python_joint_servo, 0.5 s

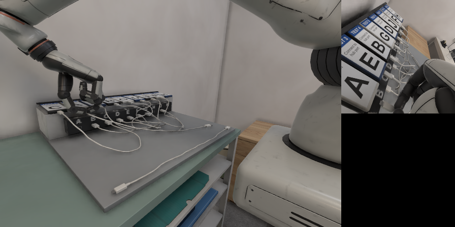R joints -29 55 56 -69 122 89, 655 208 96, -9 -3 -100, -17 -98 4, 0, tips 23 57 155, 26 74 157, 9 64 89, -14 61 79, -31 60 72. Torso joints 507. Base. Camera 123 427 254, 62 -74 -27, -76 -65 5
arm.servo_j([-0.513, 0.968, 0.973, -1.202, 2.125, 1.550])
arm.gripper.move(0.000)
arm.move_thumb(0.023, 0.057, 0.155)
arm.move_index(0.026, 0.074, 0.157)
arm.move_middle(0.009, 0.064, 0.089)
arm.move_ring(-0.014, 0.061, 0.079)
arm.move_little(-0.031, 0.060, 0.072)
torso.move(0.507)
base.move(0.000, 0.000, 0.000)

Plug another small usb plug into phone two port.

arm.servo_j([-0.507, 0.985, 0.944, -1.212, 2.131, 1.540])
arm.move_thumb(0.026, 0.068, 0.150)
arm.move_index(0.029, 0.064, 0.151)
arm.move_middle(0.009, 0.065, 0.088)
arm.move_ring(-0.015, 0.062, 0.079)
